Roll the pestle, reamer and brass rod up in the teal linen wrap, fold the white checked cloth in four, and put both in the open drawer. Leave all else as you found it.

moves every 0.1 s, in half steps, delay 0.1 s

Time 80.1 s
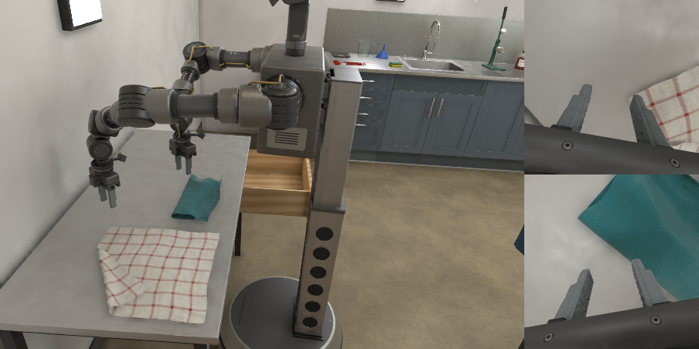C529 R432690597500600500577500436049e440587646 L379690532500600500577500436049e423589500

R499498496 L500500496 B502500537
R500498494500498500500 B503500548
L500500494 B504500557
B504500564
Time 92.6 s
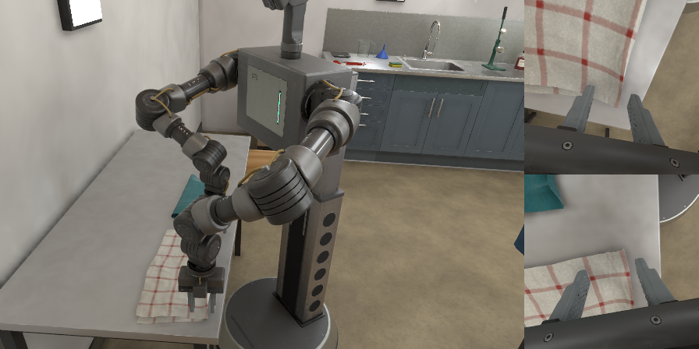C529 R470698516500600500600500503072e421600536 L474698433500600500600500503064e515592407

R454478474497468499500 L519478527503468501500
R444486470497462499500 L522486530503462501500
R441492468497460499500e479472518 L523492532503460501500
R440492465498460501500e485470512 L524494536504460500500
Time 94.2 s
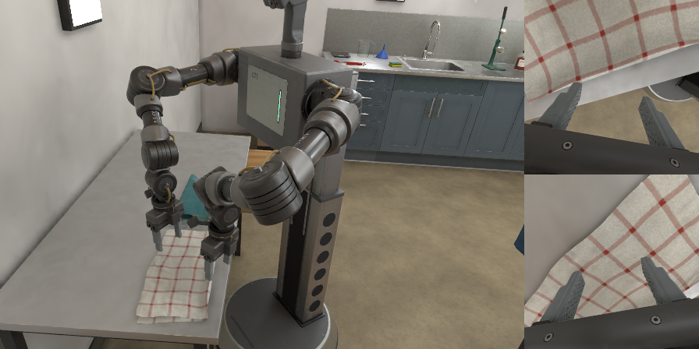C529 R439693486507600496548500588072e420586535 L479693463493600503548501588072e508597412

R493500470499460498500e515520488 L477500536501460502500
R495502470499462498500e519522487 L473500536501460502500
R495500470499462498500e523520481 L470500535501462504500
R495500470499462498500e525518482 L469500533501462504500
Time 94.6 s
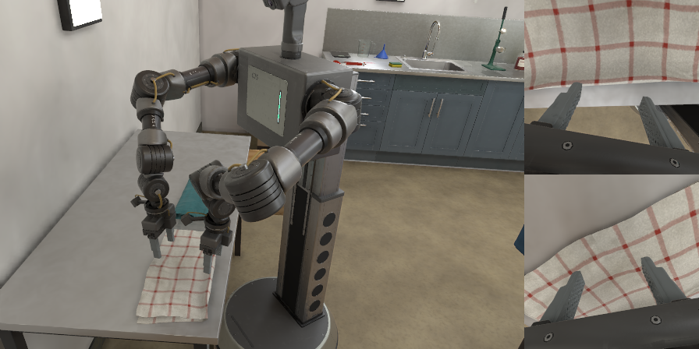C529 R437693480509600498522500597072e424590532 L474693469491600501522501598072e500599418

R497500474499466498500e523518483 L474500529501466502500
R499498479499474498500e519514489 L478498521501474502500
R500500489500486500500 L490500512501486502500
hold
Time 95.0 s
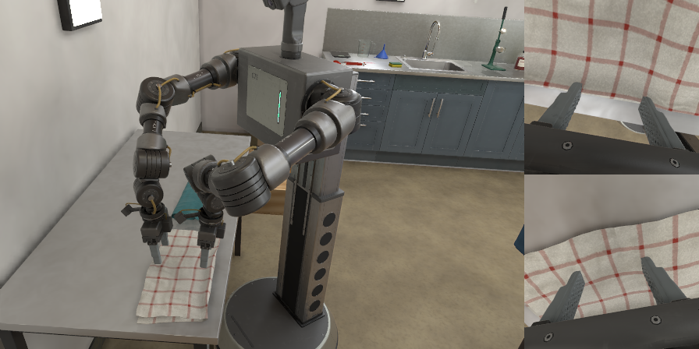C529 R437693475511599500501500600072e428593529 L469694475489599500500500600072e495600422

L501500502
R500500500500500500500
hold
hold
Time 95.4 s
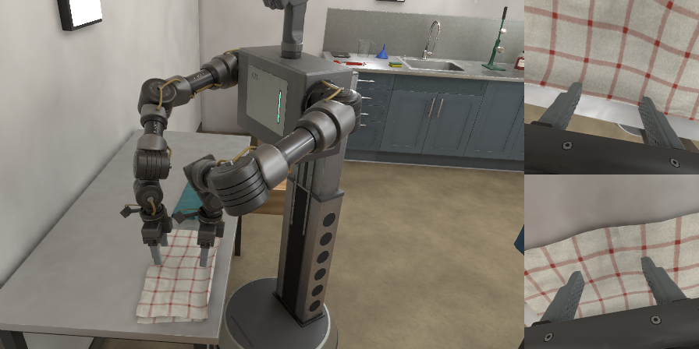C529 R437693475510599500500500600072e428593528 L469694475489599500500500600072e495600422

R496524501 L496524500
R493548498 L493548498500498500500
R493562498500498500500e522558496 L495562498
R495556498e522554496 L495556498
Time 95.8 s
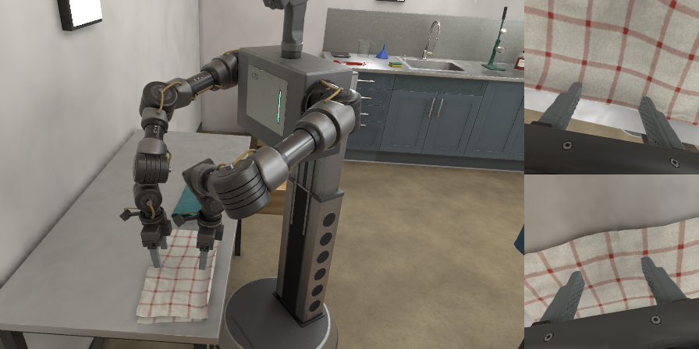C529 R436699475510599500500500600072e431599528 L468700475489599500499500600072e496606423

R498544501 L498542501
R500526500 L501526502
R500512500 L501512502
R501508502
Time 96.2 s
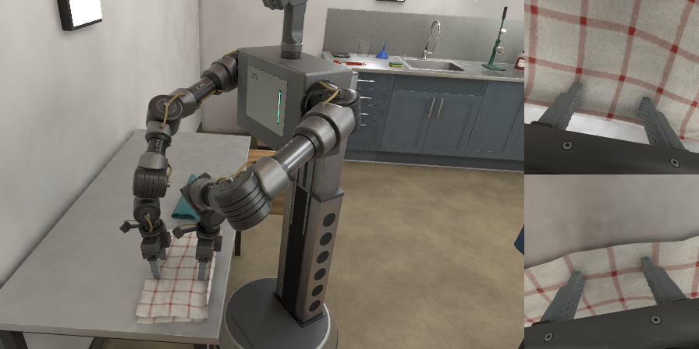C529 R436707474510599500499500600072e434605527 L468707475489599500499500600072e497610424

hold
hold
R500508500499500498490 L500508500499500498490
R500510500499500498490 L500510500499500498490
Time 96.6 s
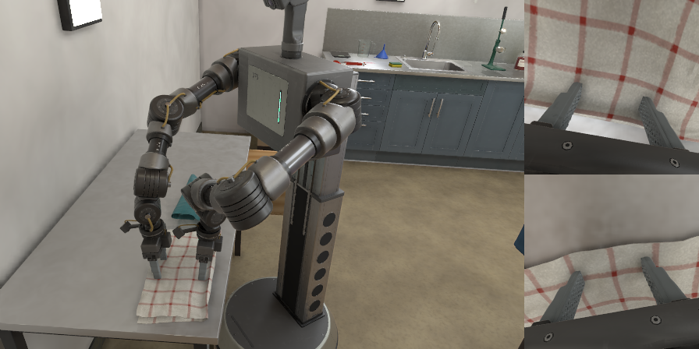C529 R436707474510599500499500600072e434605527 L467707475489599500499500600072e497610424

R500510500500500500490 L500510500500500500490
R500510500500500500490
R500510500500500500490 L501510497500500500490
R500510500499500498490 L501510497500500500490
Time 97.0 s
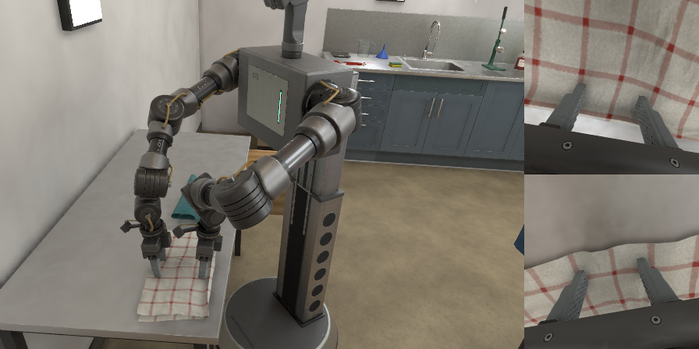C529 R436707475510600500499500600053e434605527 L467707475489599500500500600054e497610424

R500510500499500498490 L501510497500500500490
R500510500499500498490 L501510497499500498490
R500510500500500500490 L501510497499500498490
R500506500500500500490 L501506497500500500490
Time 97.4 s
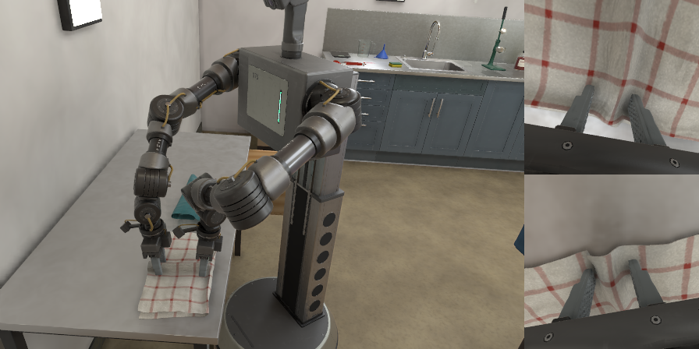C529 R436707475510600500499500600037e434605527 L467707475489599500500500600038e496610425

R502488499499500498490e490500508 L500488496500500500490e496486495
R502468499499500498490 L501468497500500500490e492470496
R500452500499500498490 L500450500500500500490
R499448503500500500490 L501448502500500500476
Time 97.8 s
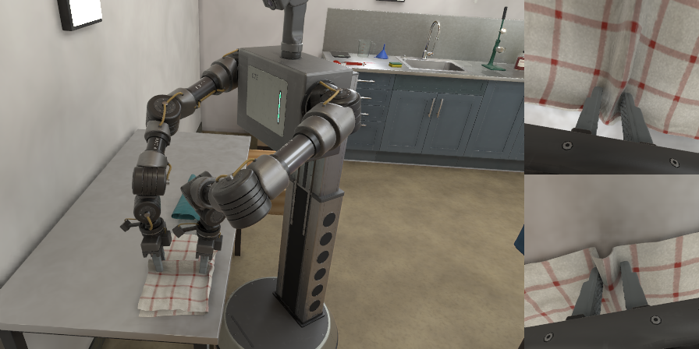C529 R436703474510599500499500600017e430602529 L467703474489599500500500600018e495606424

R501464502500500500492 L501466502
R500484500500500500492
R499500498500500500493
R499502498500500500493
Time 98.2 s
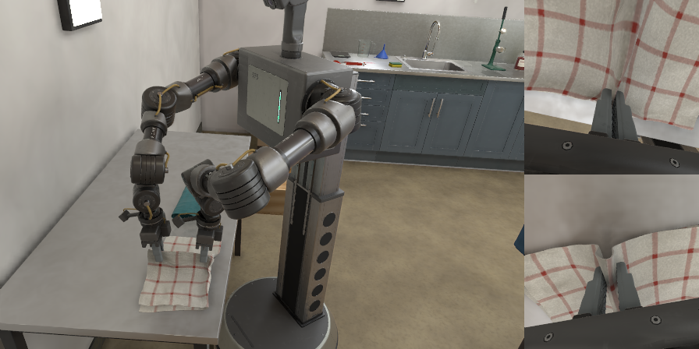C529 R436697474510599500499500600014e429599529 L468697475489599500500500600003e495603423

R501500502500500500493 L500500500
hold
R501500502
hold
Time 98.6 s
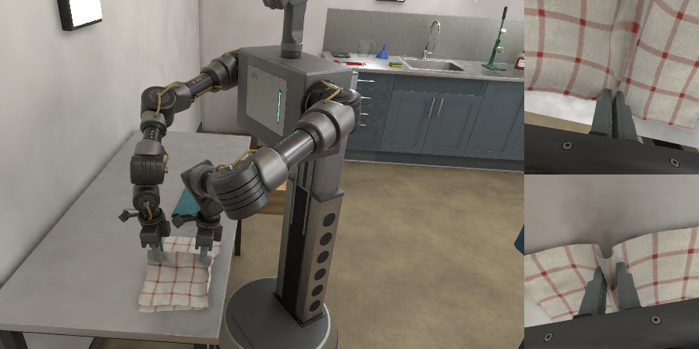C529 R436697475510599500499500600014e429599529 L468697475489599500500500600003e495603423

hold
R499502498
hold
hold
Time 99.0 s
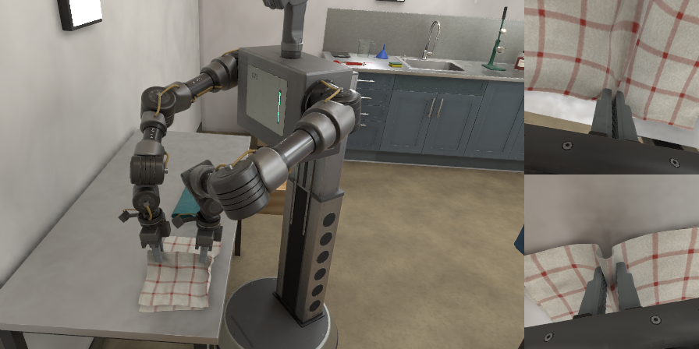C529 R436697474510599500499500600014e429599529 L468697475489599500500500600003e495603423

hold
R500518500 L500518500
R500536500 L500534500
R501542502 L500540500
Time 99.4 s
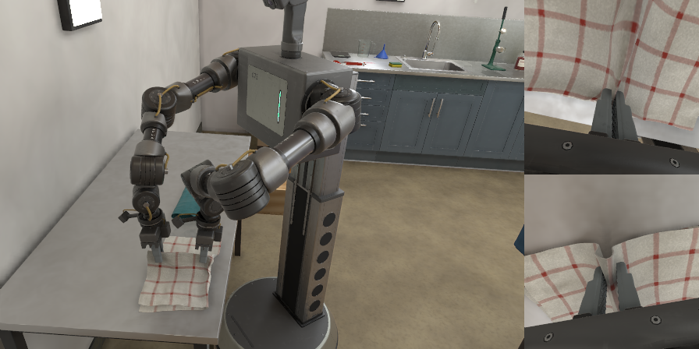C529 R436701475511599500499500600014e431602529 L468700475489599500500500600003e496605423

R500534500 L500532500
R500528500 L501526502
R500522500 L503520501
R500516500 L500516500
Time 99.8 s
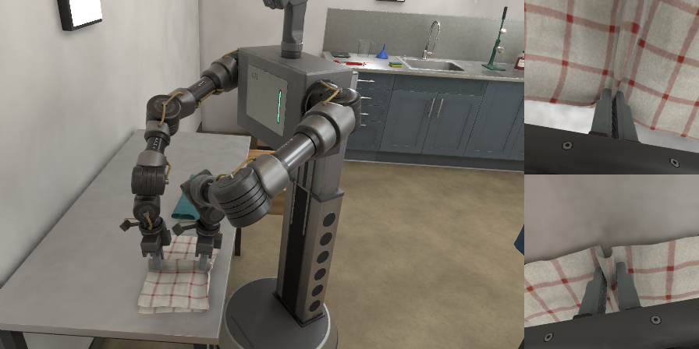C529 R436706475510599500499500600014e433606528 L468705475489599500500500600003e496609424

hold
hold
hold
R498508501499500498540
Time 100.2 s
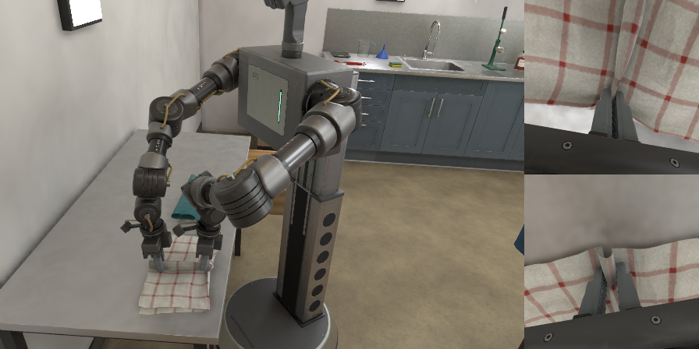C529 R436707475510600500499500600014e434606528 L468705475489599500500500600003e496609424

R498510501500500500540
R498510501500500500540
R500510500502500499540
R498510501501500497539
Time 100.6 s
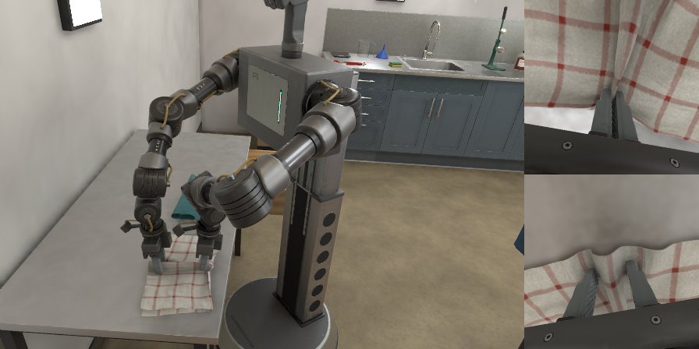C529 R436707474510600500499500600051e434606527 L468705475489599500500500600003e496609424

hold
hold
R499510503500500500500 L501510497
hold
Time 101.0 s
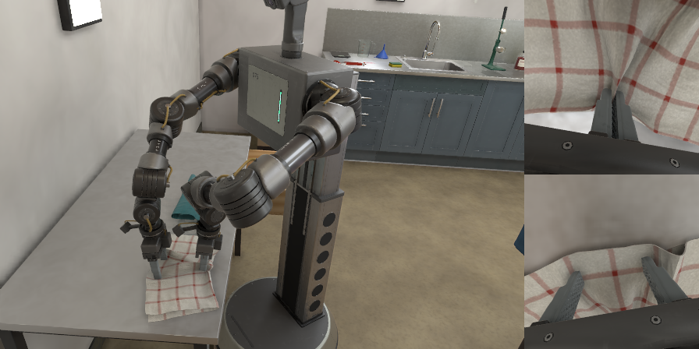C529 R436707474510599500499500600073e434606527 L467705475489599500500500600003e496609424

R499506503
R500492500
R504474499499500498500
R511464494499500492500
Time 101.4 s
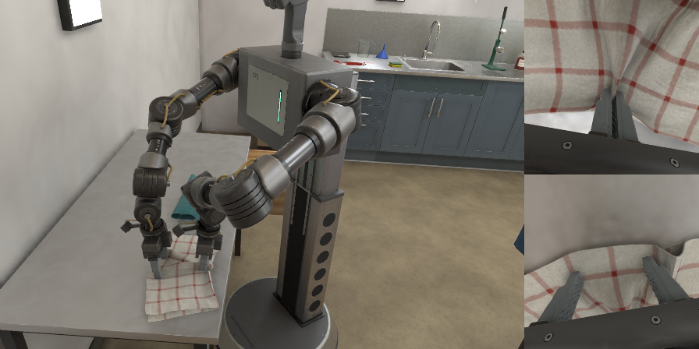C529 R437703474511599500499500600075e433605528 L467705475489599500500500600003e496609424

R519466493500500487500
R515480494
hold
hold
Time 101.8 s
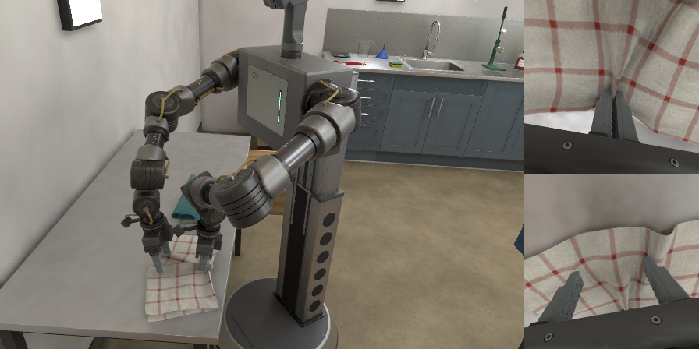C529 R439700473516599500499500600075e431602528 L467705475489599500500500600003e497609424

hold
R499522498500500500496
R499542498
R502544499
R499532498
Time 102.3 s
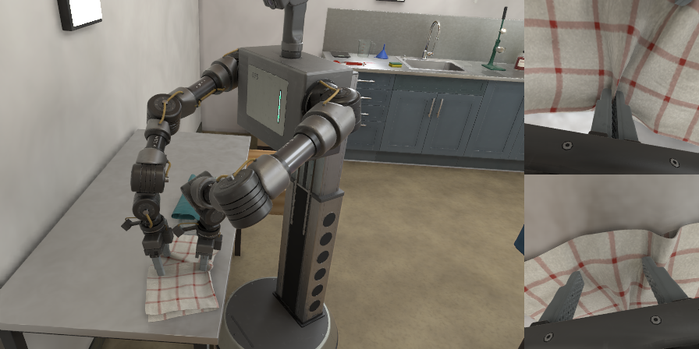C529 R439706473516599500499500600071e435607527 L467705475489599500500500600003e497609424

R499516498
hold
hold
R500512500499500498490
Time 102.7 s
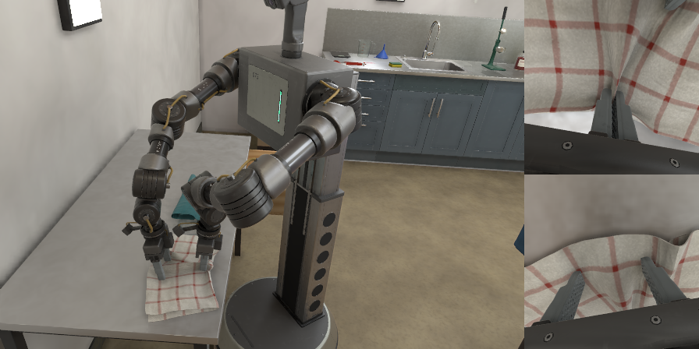C529 R439706473516599500499500600072e436607526 L467705475489599500500500600003e497609424

R500514500499500498490
R500514500500500500490
R500514500500500500490
R500514500499500498490
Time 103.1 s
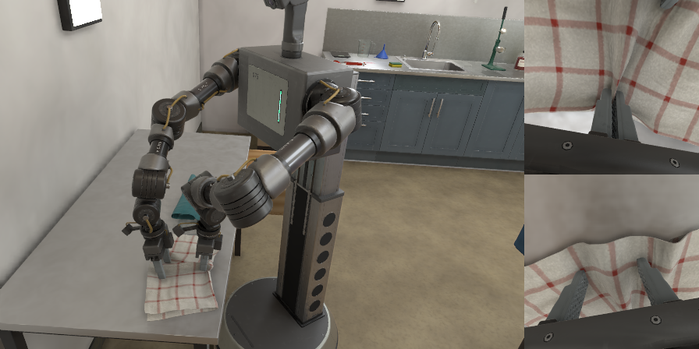C529 R439706473515599500499500600053e436607526 L467705475489599500500500600003e497609424

R498514501501500497490
R498514501501500497490
R501514502500500500490
R501514502500500500490
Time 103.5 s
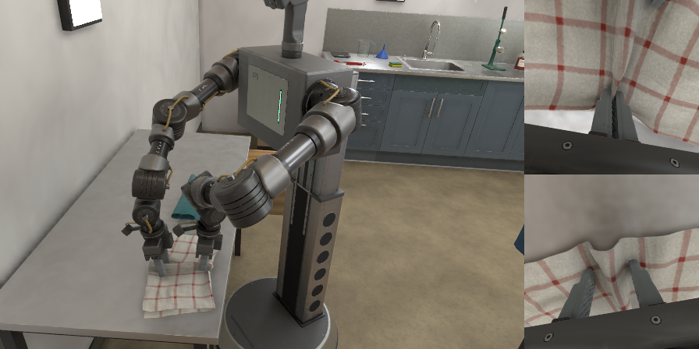C529 R439706473516599500499500600043e436608526 L467705475489599500500500600003e497609424

R499510503500500500490 L501506497
R498492501500500500490 L501492497
R498470501500500500490 L501474497
R500452500499500498490 L500458500e489464498
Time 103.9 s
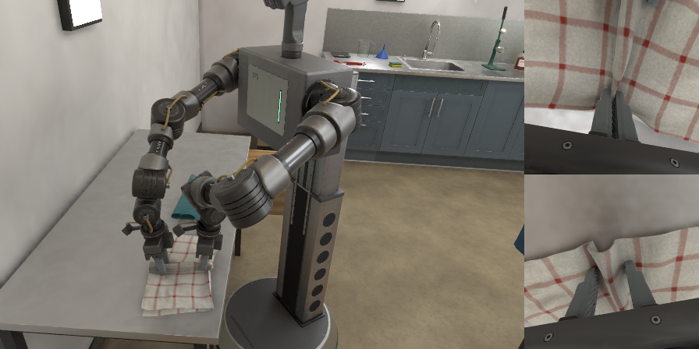C529 R439704473516599500499500600033e434606527 L468703474489599500500500600003e496608424

R501448502 L501454502
R501466504500500500490 L501470504
R501486502500500500477
L499500498
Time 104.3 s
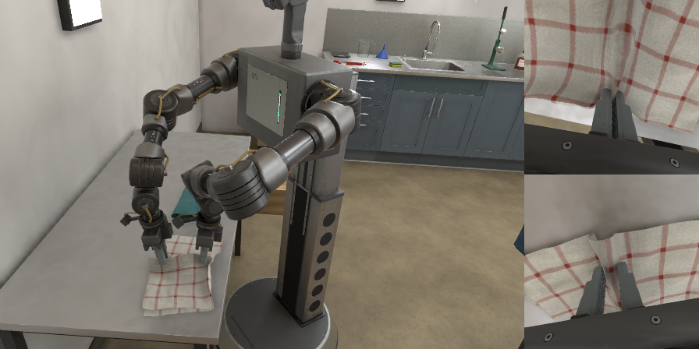C529 R439697474516599499499501600003e430601529 L468697475489599500500500600003e495603423

R499502498502500499500
hold
hold
hold
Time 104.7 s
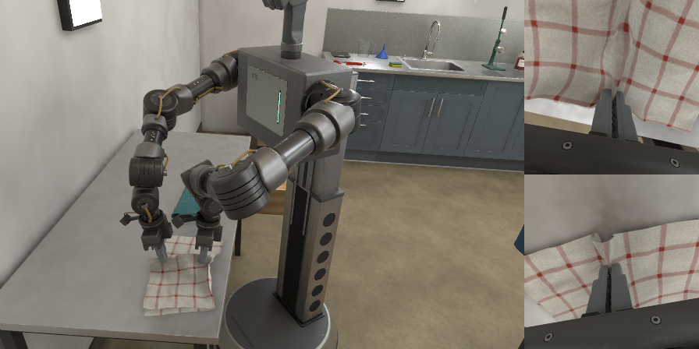C529 R439697473516599500499500600003e431601528 L468697474489599500500500600003e495603423

hold
R500502500500500500540
R500502500500500500540
R500502500500500500540
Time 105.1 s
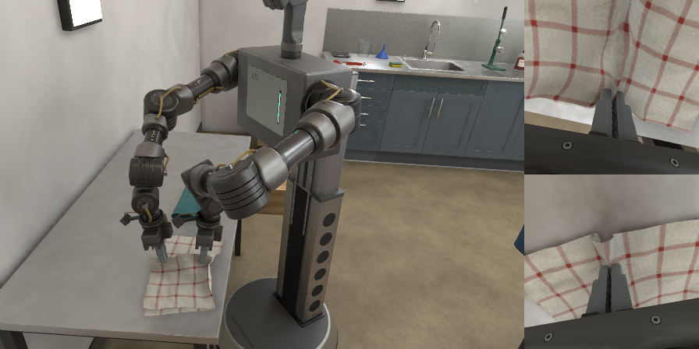C529 R439698473516599500499500600016e431601528 L468697474489599500500500600003e495603423

R500500500500500500536
hold
hold
hold
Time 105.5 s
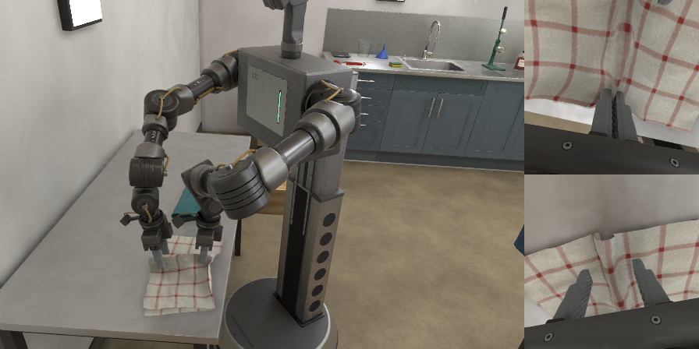C529 R439698473516599500499500600052e431601528 L468697475489599500500500600003e495603423

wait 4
R501498502
hold
hold
hold
